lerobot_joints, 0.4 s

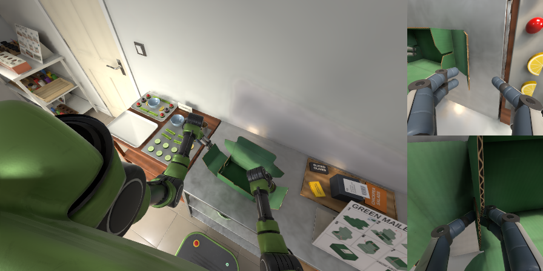R joints -26 10 73 -39 -88 -46, 546 -83 900, 36 6 -93, 9 99 10, 0, tips 0 -5 144, 12 9 146, -12 8 146. L joints 14 14 84 -11 -83 -111, 575 301 985, 10 -44 -89, 20 89 -41, 60, tips 0 39 145, 12 -37 146, -12 -37 146. Torso joints 816. Base. Head 29 53. Camera 96 37 1814, 52 29 -80, 49 -87 0
{"right_j1.pos": -26.3, "right_j2.pos": 9.8, "right_j3.pos": 72.9, "right_j4.pos": -38.6, "right_j5.pos": -88.2, "right_j6.pos": -46.5, "right_grip.pos": 0, "right_thumb_x.pos": 0.0, "right_thumb_y.pos": -4.6, "right_thumb_z.pos": 143.9, "right_index_x.pos": 11.5, "right_index_y.pos": 8.9, "right_index_z.pos": 146.2, "right_middle_x.pos": -11.5, "right_middle_y.pos": 8.3, "right_middle_z.pos": 145.5, "left_j1.pos": 14.0, "left_j2.pos": 14.2, "left_j3.pos": 83.9, "left_j4.pos": -10.5, "left_j5.pos": -83.3, "left_j6.pos": -110.6, "left_grip.pos": 47, "left_thumb_x.pos": 0.0, "left_thumb_y.pos": 39.2, "left_thumb_z.pos": 145.2, "left_index_x.pos": 11.5, "left_index_y.pos": -37.5, "left_index_z.pos": 146.5, "left_middle_x.pos": -11.5, "left_middle_y.pos": -37.5, "left_middle_z.pos": 146.5, "t1.pos": 816.1, "forward.pos": 0.0, "left.pos": 0.0, "turn_left.pos": 0.0, "pan.pos": 29.4, "tilt.pos": 53.2}

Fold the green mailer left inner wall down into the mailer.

{"right_j1.pos": -26.3, "right_j2.pos": 10.3, "right_j3.pos": 71.1, "right_j4.pos": -38.4, "right_j5.pos": -87.5, "right_j6.pos": -46.2, "right_grip.pos": 0, "right_thumb_x.pos": 0.0, "right_thumb_y.pos": 22.3, "right_thumb_z.pos": 125.9, "right_index_x.pos": 11.5, "right_index_y.pos": -14.2, "right_index_z.pos": 134.1, "right_middle_x.pos": -11.5, "right_middle_y.pos": -13.7, "right_middle_z.pos": 134.8, "left_j1.pos": 17.1, "left_j2.pos": 16.0, "left_j3.pos": 80.1, "left_j4.pos": -8.8, "left_j5.pos": -81.3, "left_j6.pos": -113.2, "left_grip.pos": 48, "left_thumb_x.pos": 0.0, "left_thumb_y.pos": 38.9, "left_thumb_z.pos": 145.1, "left_index_x.pos": 11.5, "left_index_y.pos": -37.8, "left_index_z.pos": 146.5, "left_middle_x.pos": -11.5, "left_middle_y.pos": -37.8, "left_middle_z.pos": 146.5, "t1.pos": 815.5, "forward.pos": 0.0, "left.pos": 0.1, "turn_left.pos": 0.0, "pan.pos": 29.4, "tilt.pos": 53.2}
